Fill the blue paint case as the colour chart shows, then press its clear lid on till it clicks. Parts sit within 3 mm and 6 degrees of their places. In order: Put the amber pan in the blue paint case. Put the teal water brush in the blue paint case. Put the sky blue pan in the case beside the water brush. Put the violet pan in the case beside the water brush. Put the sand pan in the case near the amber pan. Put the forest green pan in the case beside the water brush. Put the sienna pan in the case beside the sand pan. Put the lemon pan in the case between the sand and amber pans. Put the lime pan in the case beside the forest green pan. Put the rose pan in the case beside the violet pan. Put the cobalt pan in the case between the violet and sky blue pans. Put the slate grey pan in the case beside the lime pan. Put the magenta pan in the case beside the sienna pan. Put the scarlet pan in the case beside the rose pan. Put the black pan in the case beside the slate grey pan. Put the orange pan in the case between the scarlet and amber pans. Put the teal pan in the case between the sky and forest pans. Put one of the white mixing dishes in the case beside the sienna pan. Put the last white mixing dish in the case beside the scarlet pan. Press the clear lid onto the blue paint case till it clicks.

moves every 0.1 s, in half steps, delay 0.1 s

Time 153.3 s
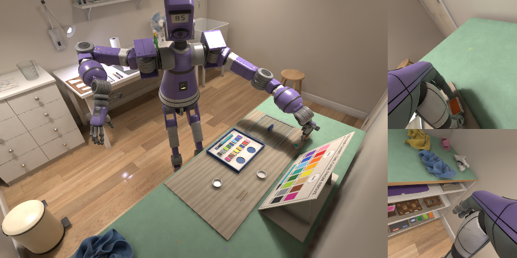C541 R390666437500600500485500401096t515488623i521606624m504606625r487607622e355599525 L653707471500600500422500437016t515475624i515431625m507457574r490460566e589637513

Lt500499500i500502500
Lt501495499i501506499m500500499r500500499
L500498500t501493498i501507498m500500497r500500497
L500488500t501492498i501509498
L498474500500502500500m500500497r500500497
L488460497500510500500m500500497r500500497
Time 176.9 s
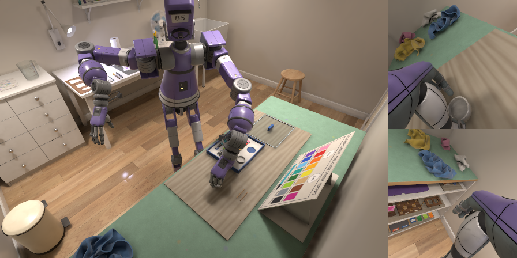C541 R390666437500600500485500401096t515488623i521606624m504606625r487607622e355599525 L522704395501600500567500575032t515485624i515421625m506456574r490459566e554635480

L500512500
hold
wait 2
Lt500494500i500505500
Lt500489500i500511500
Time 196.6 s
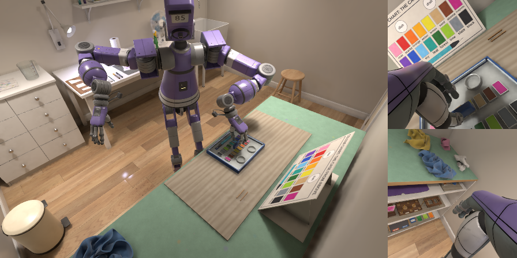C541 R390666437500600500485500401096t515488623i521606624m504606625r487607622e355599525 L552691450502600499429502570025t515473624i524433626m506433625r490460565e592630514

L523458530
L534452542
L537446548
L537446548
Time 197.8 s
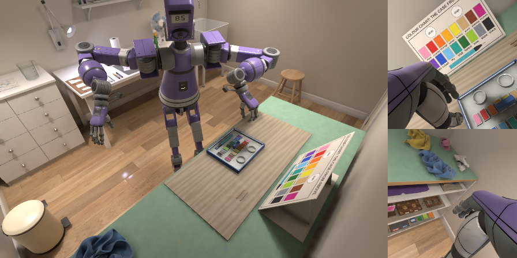C541 R390666437500600500485500401096t515488623i521606624m504606625r487607622e355599525 L565668467502600499429502570025t515473624i524433626m506433625r490460566e602618537

hold
hold
hold
hold
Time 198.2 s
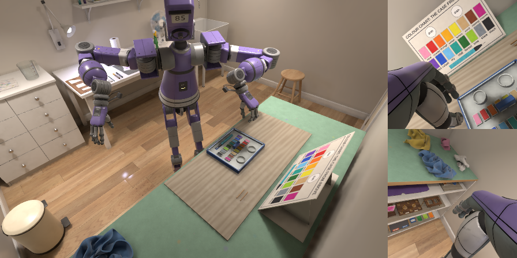C541 R390666437500600500485500401096t515488623i521606624m504606625r487607622e355599525 L565668467502600499429502570025t515473624i524433626m506433625r490460566e602618537

hold
hold
hold
hold
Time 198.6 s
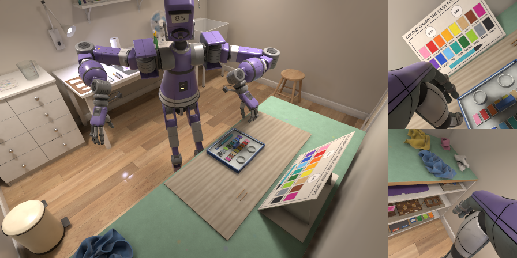C541 R390666437500600500485500401096t515488623i521606624m504606625r487607622e355599525 L565668467502600499429502570025t515473624i524433626m506433625r490460566e602618537

done
